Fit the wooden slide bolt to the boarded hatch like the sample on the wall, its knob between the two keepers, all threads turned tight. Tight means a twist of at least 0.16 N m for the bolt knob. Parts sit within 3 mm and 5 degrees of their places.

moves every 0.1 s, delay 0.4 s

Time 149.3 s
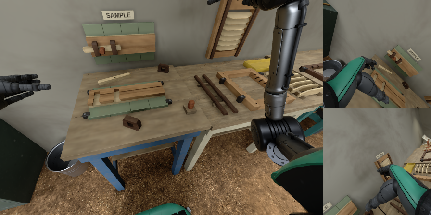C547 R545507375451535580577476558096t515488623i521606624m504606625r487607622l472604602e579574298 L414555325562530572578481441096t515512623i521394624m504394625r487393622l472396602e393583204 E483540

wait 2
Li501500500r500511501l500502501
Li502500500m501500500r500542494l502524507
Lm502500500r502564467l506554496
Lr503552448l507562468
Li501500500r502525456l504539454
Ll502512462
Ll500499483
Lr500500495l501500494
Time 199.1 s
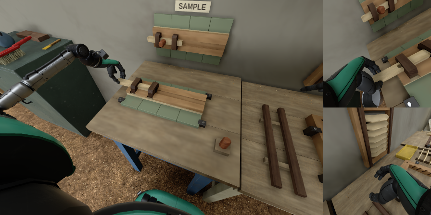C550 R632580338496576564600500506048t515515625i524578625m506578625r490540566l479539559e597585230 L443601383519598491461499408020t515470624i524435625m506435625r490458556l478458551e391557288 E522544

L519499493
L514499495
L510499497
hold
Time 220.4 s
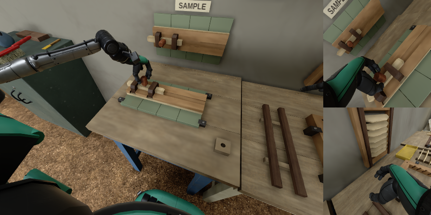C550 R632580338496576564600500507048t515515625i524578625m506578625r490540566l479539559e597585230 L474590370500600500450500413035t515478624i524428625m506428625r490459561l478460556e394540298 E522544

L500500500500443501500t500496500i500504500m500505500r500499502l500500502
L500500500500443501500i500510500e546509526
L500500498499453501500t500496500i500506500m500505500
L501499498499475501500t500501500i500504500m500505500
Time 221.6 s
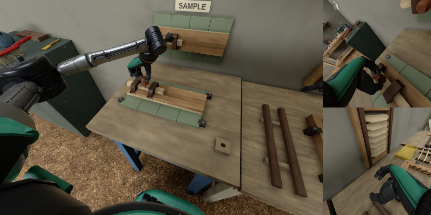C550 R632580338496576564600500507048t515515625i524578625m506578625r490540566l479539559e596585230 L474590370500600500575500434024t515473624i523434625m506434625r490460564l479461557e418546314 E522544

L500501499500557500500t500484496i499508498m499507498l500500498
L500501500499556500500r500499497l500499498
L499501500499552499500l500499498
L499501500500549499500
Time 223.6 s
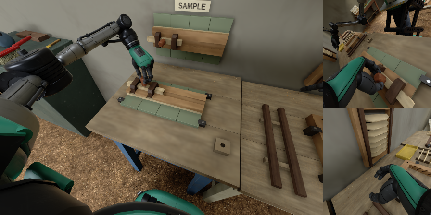C550 R632580338496576564600500507048t515515625i524578625m506578625r490540566l479539559e596585230 L474591370500600500420500560026t515475624i524434625m505434625r490457556l478458551e419544315 E522544

L501499499501446499500m501497500r500501505l500501503
L501499500501450499500r500501503l501502505
L501499500501453499500r500500502l501501504
L500499500501455500500r500500502l501501504
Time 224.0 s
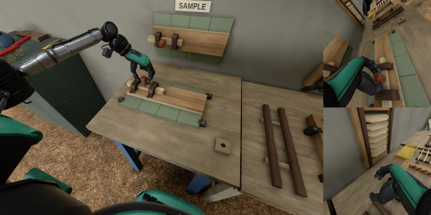C550 R632580338496576564600500507048t515515625i524578625m506578625r490540566l479539559e597585230 L474591370499600500404499473035t515478624i524429626m505428625r490459559l478460554e400542303 E522544

L500499500500455500500r500500502l500500502
L501498500501453499500r500500502l500500501
L501499500501448500500r500500502l500500501
L501499501501444500500r500500502e528508524
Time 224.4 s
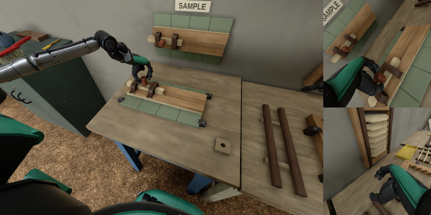C550 R632580338496576564600500507048t515515625i524578625m506578625r490540566l479539559e597585230 L474591370499600500436499423036t515479624i524428626m506428625r490459562l479461558e394540298 E522544

L501499501500443500500
L500499500500443500500t500496500i500505500m500505500r500501501
L500500499500443501500t500495500
L501500498500452501500i500506500m500505500e542507521
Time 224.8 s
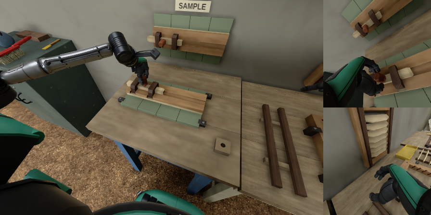C550 R632580338496576564600500506048t515515625i524578625m506578625r490540566l479539559e597585230 L474591370501600500505500400036t515479624i524428626m506428625r490459565l478461559e400542303 E522544

L501500498499473501500t500496500i500506500m500505500
L500499499499491501500t500496500i500504500m500505500
Lt500498499i500501499m500501499
Lt501491498i499503499m500503498r500500498l500500498
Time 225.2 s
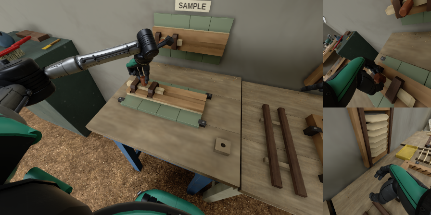C550 R632580338496576564600500506048t515515625i524578625m506578625r490540566l479539559e596585230 L474591370501600501574500433027t515475624i524433626m506432625r490460566l478461560e416546313 E522544

Lt501484496i499506498m499506497r500500497l501500497
Lt502483495i499508498m499507497
L500500500500502500500t502483495i499509497m500509497r500500497l501499497
L499500500500521500500i499510497m500509497r500500497
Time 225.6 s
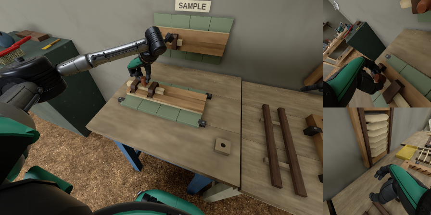C550 R632580338496576564600500506048t515515625i524578625m506578625r490540566l479539559e597585230 L474591370500600500579500439025t515474624i524435625m507434625r490460565l478461559e419546314 E522544

L499500500499543500500l501500498
L499500500499554500500t500484496r500500497l500500498
L499500500500557500500
L499500499500557500500i498509498r500499497l500500498
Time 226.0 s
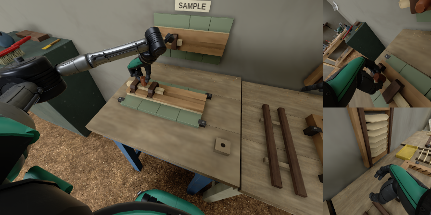C550 R632580338496576564600500507048t515515625i524578625m506578625r490540566l479539559e596585230 L474591370500600500571500430022t516472624i524435625m506434625r490460561l479460556e416546313 E522544

L500501499500557500500e469487475
L500501500500554499500l500499498
L499501500500550499500
L499501500500548499500t501483495r499499499
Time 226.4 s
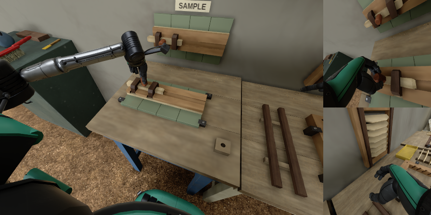C550 R632580338496576564600500507048t515515625i524578625m506578625r490540566l479539559e597585230 L474591370499600499499499400022t516473624i524436625m506435625r490460559l479460553e400543303 E522544

L500501500499547499500
L500501500499547499500
L500501500499549499500r500498499l500499499
L500501500499553499500
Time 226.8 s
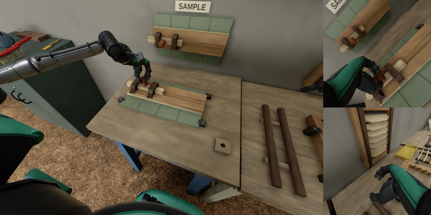C550 R632581338496576564600500507048t515515625i524578625m506578625r490540566l479539559e597585230 L474591370499600500425500434022t516473624i524436626m506435625r490459557l478459552e394540298 E522544

L500501500500555500500e537508528
L501501500500557500500
L501501499499558500500
L501501499498555500500t500486496i499507498m500506498
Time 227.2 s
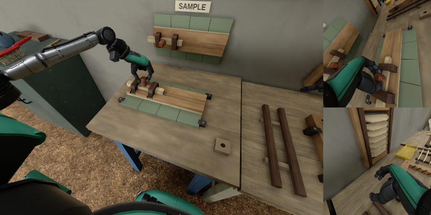C550 R632580338496576564600500506048t515515625i524578625m506578625r490540566l479539559e597585230 L474591371500600500400500491022t516473624i524436626m506435625r490457556l478458551e401543304 E522544

L501500499499536500500t500495499i500503499m500502499
L501500499499512500500t500501500i500499500m500499500
L500501499500482501500t500501500i500499500m500499500e481499494
L499501500500458501500t500501500i500498500m500498500
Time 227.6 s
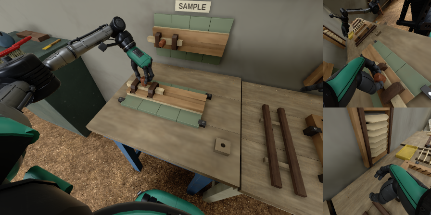C550 R632580338496576564600500506048t515515625i524578625m506578625r490540566l479539559e597585230 L474591370501600500425500566022t516473624i524436626m506435625r490457556l478458551e422545316 E522544

L498500500500446500500t500502500i500497500m500497500
L499499500501443499500t500505500i499494500m500495500r500501501l500500501
L500499499501443499500t499504500i499493500m500495500r500502504l500501504e455491470
L501498499501444499500i500496500m500497500r500501503l501503504
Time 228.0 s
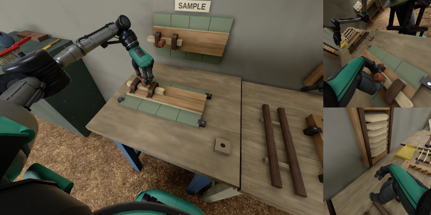C550 R632580338496576564600500507048t515515625i524578625m506578625r490540566l479539559e596585230 L474591370499600500415499552026t516475624i524434626m506433625r490457556l478458551e416544314 E522544

L501498500501448499500r500502506l500501504
L501499500501452499500r500501504l500500502
L501499500501454499500r500500504l500500502
L501499500500455499500r500499503l501500502
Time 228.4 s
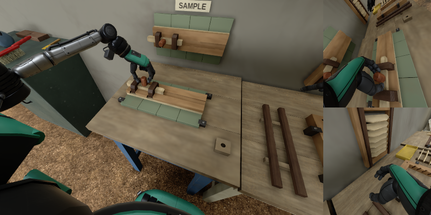C550 R632580338496576564600500507048t515515625i524578625m506578625r490540566l479539559e597585230 L474591370499600500404499473036t515479624i524427626m506428625r490458559l478460554e398542302 E522544

L500499500500454500500r500500502
L501499500501450500500r500500502l500500502
L501499501501446500500r500501501
L501499501501444500500r500501501
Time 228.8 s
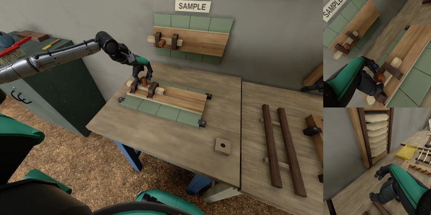C550 R632580338496576564600500507048t515515625i524578625m506578625r490540566l479539559e597585230 L474591370500600499449499414037t515479624i524427626m506428625r490459564l478460557e394540298 E522544

L500499501500443500500t500498500i499503500m500501500l501501501e539510528
L500499500500443501500t500495500i499506500m500505500l501501501
L500499499500444501500t500495500i500506500
L501500498499461501500t500495500i500506500m500505500
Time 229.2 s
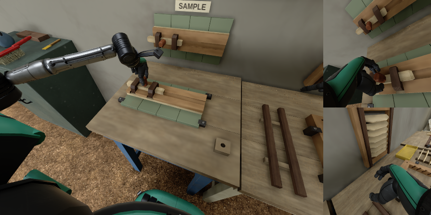C550 R632580338496576564600500506048t515515625i524578625m506578625r490540566l479539559e597585230 L474591370501600500514500401037t515479624i524427626m506428625r490460566l478460558e402544305 E522544

Lt500496500i500505500m500505500
L499500499499497501500t500499500i500502500m500505500
Lt500495499i500504499m500502499
Lt501488497i499506498m500503498r500500497l500499498
